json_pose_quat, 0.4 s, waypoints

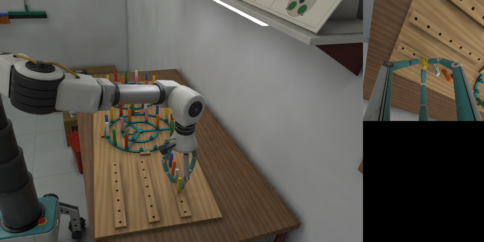R 647 -430 76, 0 0 -100, 0 100 0, 28, tips 0 -20 200, 18 10 200, -17 10 199. Base. Camera 436 -1111 769, 24 81 -54, 97 -24 7
{"arm": {"position": [0.647, -0.430, 0.076], "rotation": [0.001, -0.002, -1.000, 0.001], "gripper": 0.028, "thumb": [0.000, -0.020, 0.200], "index": [0.018, 0.010, 0.200], "middle": [-0.017, 0.010, 0.199]}, "base": [0.000, 0.000, 0.000]}

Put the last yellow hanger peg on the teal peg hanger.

{"arm": {"gripper": 0.016, "thumb": [0.000, -0.021, 0.200], "index": [0.009, 0.005, 0.198], "middle": [-0.010, 0.005, 0.198]}}
